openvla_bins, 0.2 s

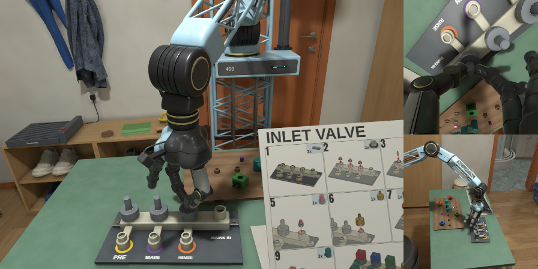R -32 136 588, 2 89 47, -66 -34 67, 9, tips 0 -17 175, 30 97 176, 0 15 178, -30 103 173. Base. Camera 458, -6 -91 -42

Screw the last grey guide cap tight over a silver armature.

128 128 128 131 191 157 0 128 128 128 128 128 128 128 128 128 128 128 128 128 128 128
